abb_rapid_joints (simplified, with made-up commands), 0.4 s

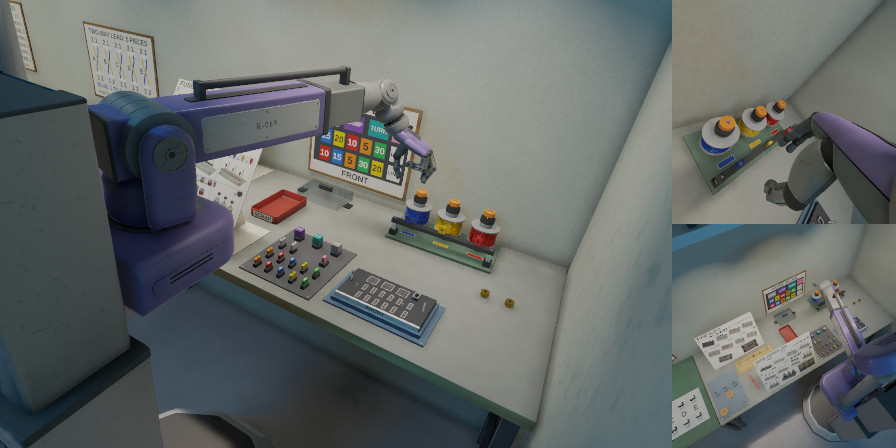R joints 16 91 92 -30 -68 56, 661 -251 219, 0 0 -100, 41 -91 0, 50, tips 15 15 122, 23 80 123, 6 80 123, -9 31 78, -18 32 71. Torso joints 689. Base. Camera -381 -578 656, 77 40 -49, 50 -86 10
MoveAbsJ [15.6,91.1,91.9,-30.0,-68.4,55.8], v10, fine, tool0;
g_MoveTo 49.8;
Set_thumb [15.0,15.3,121.9];
Set_index [23.5,79.8,123.1];
Set_middle [6.0,80.3,123.2];
Set_ring [-8.6,31.2,78.2];
Set_little [-18.4,32.0,70.5];
Set_torso [688.5];
Set_base [0.0,0.0,0.0];

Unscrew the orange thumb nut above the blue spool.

MoveAbsJ [15.6,91.1,91.7,-30.1,-68.3,55.8], v100, fine, tool0;
Set_thumb [15.4,14.9,121.8];
Set_index [23.6,79.3,123.1];
Set_middle [6.0,80.3,123.4];
Set_ring [-8.7,30.9,78.0];
Set_little [-17.7,32.3,70.8];
Set_base [14.3,-36.5,0.1];
